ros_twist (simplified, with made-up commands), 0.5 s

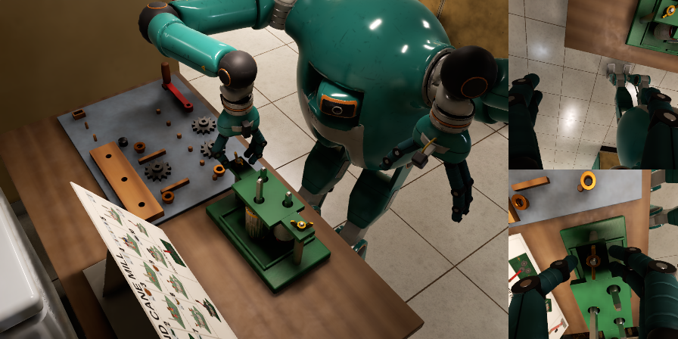R 413 -36 163, 0 0 -100, -95 31 0, 38, tips 0 -28 146, 12 27 147, -12 27 147. L 323 332 306, 0 0 -100, 0 -100 0, 126, tips 0 75 145, 12 -74 147, -12 -74 147. Base. Camera 926 521 928, -49 -48 -73, -72 70 2

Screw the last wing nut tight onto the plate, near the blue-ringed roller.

right_twist: {linear: {x: 0.001, y: 0.001, z: 0.000}, angular: {x: 0.00, y: 0.00, z: 0.00}}
right_gripper: {position: 0.021}
right_thumb: {thumb_x: 0.000, thumb_y: 0.021, thumb_z: 0.000}
right_index: {index_x: 0.000, index_y: -0.015, index_z: 0.000}
right_middle: {middle_x: 0.000, middle_y: -0.016, middle_z: 0.000}
left_twist: {linear: {x: 0.000, y: 0.000, z: 0.000}, angular: {x: 0.00, y: 0.00, z: 0.00}}
left_gripper: {position: 0.126}
left_thumb: {thumb_x: 0.000, thumb_y: 0.000, thumb_z: 0.000}
left_index: {index_x: 0.000, index_y: 0.000, index_z: 0.000}
left_middle: {middle_x: 0.000, middle_y: 0.000, middle_z: 0.000}
cmd_vel: {linear: {x: 0.000, y: 0.000}, angular: {z: 0.000}}
